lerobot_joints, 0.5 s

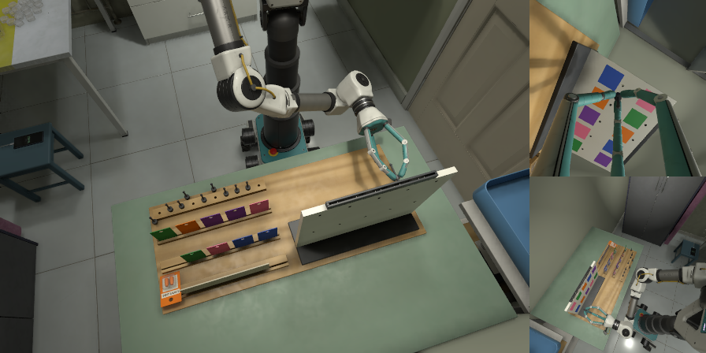R joints 50 -3 -122 82 -32 -95 118, 525 218 131, 98 15 -10, 10 2 100, 10, tips 0 -11 199, 10 6 199, -10 6 199. Torso joints 456. Base. Camera 851 -149 889, -44 3 -90, 13 99 -4
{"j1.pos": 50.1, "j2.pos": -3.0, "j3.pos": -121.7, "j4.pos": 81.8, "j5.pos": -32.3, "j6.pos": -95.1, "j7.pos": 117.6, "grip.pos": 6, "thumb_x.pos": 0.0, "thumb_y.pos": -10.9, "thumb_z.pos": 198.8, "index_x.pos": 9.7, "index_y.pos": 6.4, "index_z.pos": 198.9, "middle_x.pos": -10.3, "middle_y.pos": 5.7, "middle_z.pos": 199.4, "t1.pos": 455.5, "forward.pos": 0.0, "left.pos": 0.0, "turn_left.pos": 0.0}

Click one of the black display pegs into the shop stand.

{"j1.pos": 49.5, "j2.pos": -5.9, "j3.pos": -122.2, "j4.pos": 72.1, "j5.pos": -35.6, "j6.pos": -92.2, "j7.pos": 122.1, "grip.pos": 0, "thumb_x.pos": 0.0, "thumb_y.pos": -1.7, "thumb_z.pos": 195.7, "index_x.pos": -3.2, "index_y.pos": -1.8, "index_z.pos": 194.1, "middle_x.pos": 4.0, "middle_y.pos": -2.8, "middle_z.pos": 193.9, "t1.pos": 455.6, "forward.pos": 0.0, "left.pos": 0.0, "turn_left.pos": 0.0}
